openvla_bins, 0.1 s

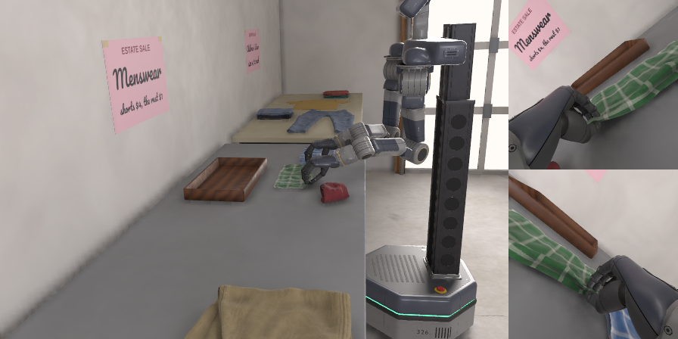R 248 -26 1971, -41 84 35, -90 -44 2, 4, tips 15 39 123, 21 58 124, 4 59 124, -12 58 122, -28 60 110. L 213 43 1752, -41 84 35, 90 44 -3, 4, tips 15 -40 123, 21 -58 125, 4 -60 125, -13 -58 122, -28 -60 109. Base. Camera 1357, -5 -95 -30

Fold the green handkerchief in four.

130 128 127 126 130 120 51 128 127 129 128 129 128 128 129 128 128 129 128 128 129 128 129 127 128 127 131 119 49 128 129 128 128 126 128 128 126 128 128 127 128 128 126 128 128 128 128
